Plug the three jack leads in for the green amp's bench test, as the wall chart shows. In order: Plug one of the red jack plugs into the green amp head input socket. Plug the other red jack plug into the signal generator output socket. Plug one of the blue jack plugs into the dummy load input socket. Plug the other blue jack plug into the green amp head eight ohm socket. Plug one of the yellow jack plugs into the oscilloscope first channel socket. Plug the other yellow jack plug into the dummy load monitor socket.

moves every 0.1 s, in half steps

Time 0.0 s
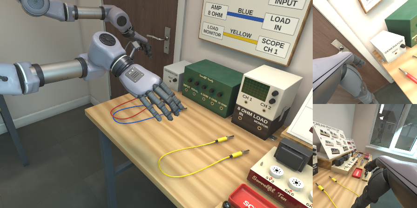C532 R505585381551586504555471422096t515488623i526605624m505606625r484606622l460602603e402550350 L480603518500600500424500435096t515512623i526395624m505394625r484394622l460398603e384538479

hold
Rm500498500
Rm500481499r501490501l500498501
Rm500456485r504458494l505476507
Rm500445462r505437467l511447495
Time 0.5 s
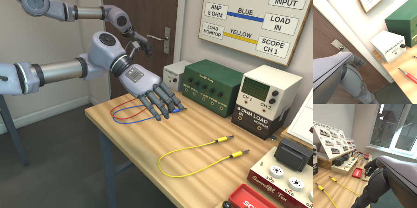C532 R505585381551586504555471422085t515488623i526605624m505571617r487575620l464586609e402550350 L480603518500600500424500435096t515512623i526395624m505394625r484394622l460398603e384538479

Ri500499500m500460457r503450447l512441467
Rm500484470r501479455l507463454
Rm500496488l501491467
Ri500501500m500499494r500501493l499502485
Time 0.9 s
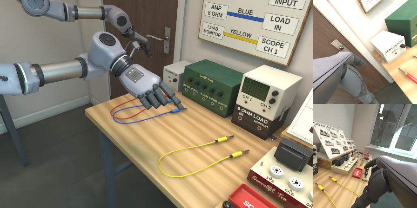C532 R505585381551586504555471422071t515488623i526604624m505543579r489540568l473537564e402550350 L480603518500600500424500435096t515512623i526395624m505394625r484394622l460398603e384538479

Ri500499501m500500495l500501494
R494504498503500503500t500503501i499492501 L492506503
R484510497508502507500t500507501i499488501 L479514508502498501500
R471522493515502510500t500510501i499488500l500500499 L459528517502494504500
